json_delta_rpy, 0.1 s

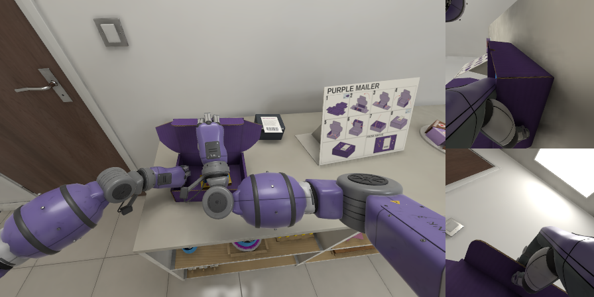R 538 52 242, 97 13 -20, 19 4 98, 0, tips 15 40 124, 20 52 125, 5 52 126, -14 51 123. L 509 157 32, 74 0 -67, 2 100 3, 3, tips 16 -36 124, 20 -54 125, 4 -54 125, -12 -53 122. Base. Head 0 46. Camera 163 0 523, 70 0 -72, 0 -100 0

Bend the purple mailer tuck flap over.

{"right": {"position": {"x": 6.1, "y": 0.0, "z": -5.4}, "rotation": {"roll": 0.5, "pitch": -2.7, "yaw": 0.0}}, "left": {"grip": 0.00}}
